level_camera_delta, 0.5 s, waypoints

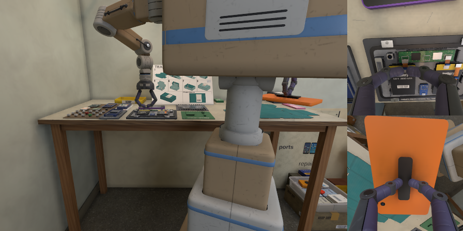R 489 90 754, 0 100 0, -80 0 -60, 10, tips 0 -13 144, 0 14 145. L -147 198 934, 0 100 0, 100 0 1, 3, tips 0 10 130, 0 -10 131. Base. Camera 1029, 0 25 97, 100 -1 0

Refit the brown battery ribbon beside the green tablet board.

R500500500500500500490t500536475i500451458 L500507499500500500497t500494496i500510493 B500500500
